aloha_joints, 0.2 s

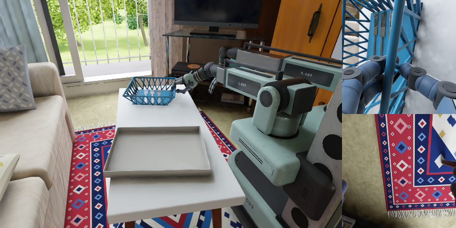R joints -19 89 232 -1 -89 -71, 668 30 415, 0 0 -100, 0 100 0, 126, tips 0 -75 146, 12 74 147, -12 74 147. L joints 4 82 57 -51 -54 86, 636 359 473, 47 67 -58, -12 -60 -79, 0, tips 0 8 145, 12 -8 147, -12 -8 147. Torso joints 162. Camera -463 733 991, 82 -26 -51, -31 -95 0
[0.070, 1.439, 0.057, -0.885, -0.942, 1.501, 0.00, 0.000, 0.008, 0.145, 0.012, -0.008, 0.147, -0.012, -0.008, 0.147, -0.325, 1.547, 0.232, -0.010, -1.550, -1.246, 1.00, 0.000, -0.075, 0.146, 0.012, 0.074, 0.147, -0.012, 0.074, 0.147, 0.162]

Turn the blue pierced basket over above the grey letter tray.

[0.066, 1.438, 0.056, -0.899, -0.944, 1.510, 0.00, 0.000, -0.022, 0.124, 0.012, 0.017, 0.132, -0.012, 0.017, 0.132, -0.325, 1.547, 0.232, -0.010, -1.550, -1.246, 1.00, 0.000, -0.075, 0.146, 0.012, 0.074, 0.147, -0.012, 0.074, 0.147, 0.162]
